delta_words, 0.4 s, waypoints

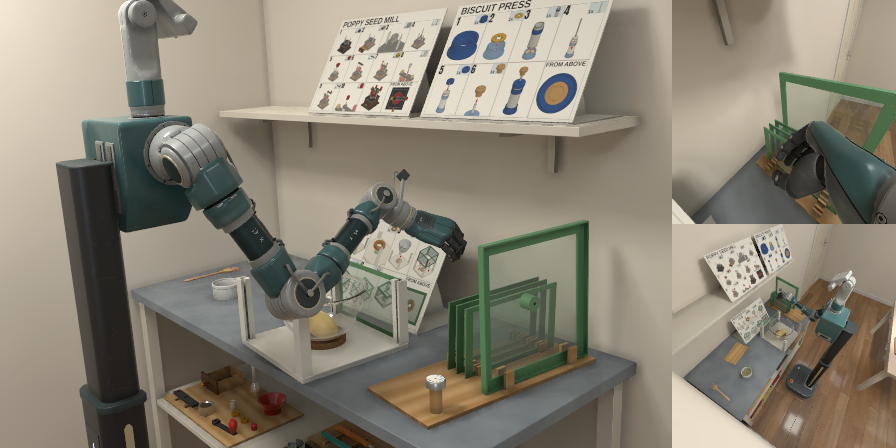R 253 448 1596, 42 76 49, 82 -9 -56, 14, tips 15 33 124, 21 61 125, 4 61 125, -13 62 122, -27 64 109. Base. Camera 710, -1 23 97, 100 5 0

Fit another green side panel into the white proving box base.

R right 72 down 18 near 51 tipnear 2 cw 29 tipright 1 close 1t500500500i500499500l500500500 B500500500
